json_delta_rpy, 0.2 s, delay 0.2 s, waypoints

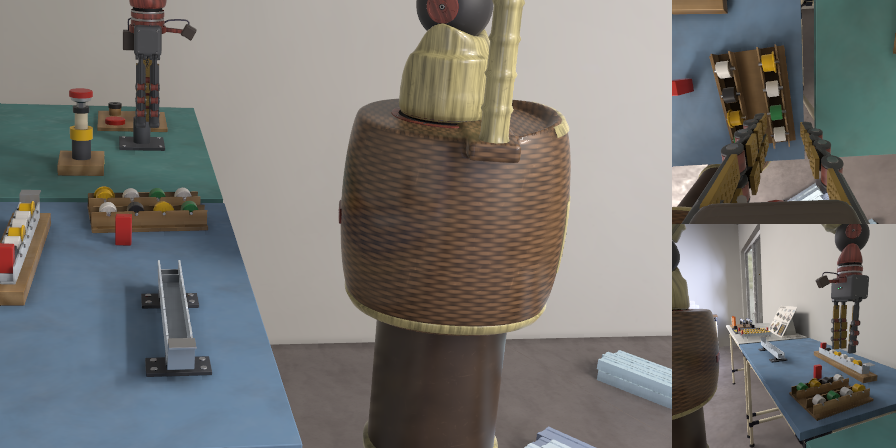R 593 -262 197, -1 -1 -100, 19 -98 1, 40. Camera 229 1807 668, -1 -95 -31, -100 -1 7

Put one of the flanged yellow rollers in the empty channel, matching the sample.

{"arm": {"position": {"x": 76.5, "y": 41.7, "z": -55.6}, "rotation": {"roll": 0.2, "pitch": -0.8, "yaw": 0.5}}}
